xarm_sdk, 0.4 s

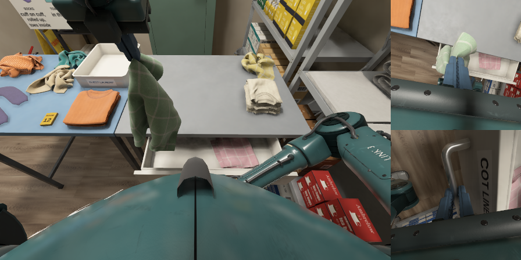R 287 -73 736, 37 1 -93, 93 1 37, 12. L 418 125 1188, 42 1 -91, 0 -100 0, 2. Base. Head 0 53. Camera 103 0 1348, 61 0 -79, 0 -100 0
right.set_servo_cartesian([287.3, -73.1, 736.3, 158.1, -0.2, 90.4])
right.set_gripper_position(92)
left.set_servo_cartesian([417.7, 125.5, 1188.3, -179.7, -24.8, 0.1])
left.set_gripper_position(15)
base.move(0.0, 0.0, 0.0)
head.move(0.0, 52.6)

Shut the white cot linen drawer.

right.set_servo_cartesian([324.2, -72.2, 736.9, 152.1, 0.0, 90.9])
right.set_gripper_position(57)
left.set_servo_cartesian([417.9, 125.6, 1188.5, -179.8, -24.8, 0.1])
left.set_gripper_position(0)
base.move(-0.1, 0.0, 0.0)
